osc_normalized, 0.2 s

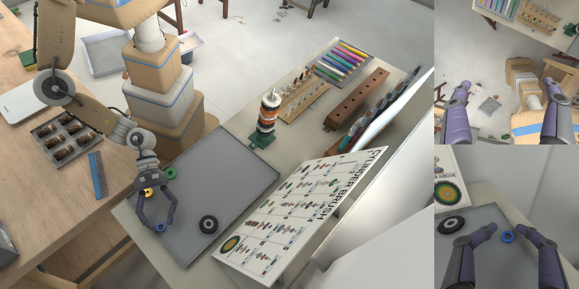R 389 -646 40, 56 -72 -40, -79 -61 -1, 32, tips 0 -25 147, 0 24 146. L 421 213 479, 0 0 -100, 0 -100 0, 126, tips 0 75 146, 0 -74 147. Base. Camera 622 -822 804, -20 51 -83, 93 37 1

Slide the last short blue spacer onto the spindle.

[0.018, 0.013, -0.053, 0.000, 0.000, 0.000, 0.49, 0.000, 0.000, 0.000, 0.000, 0.000, 0.000, 0.000, 0.000, 0.000, 0.000, 0.000, 0.000, -1.00, 0.000, 0.000, 0.000, 0.000, 0.000, 0.000, 0.000, 0.000, 0.000]
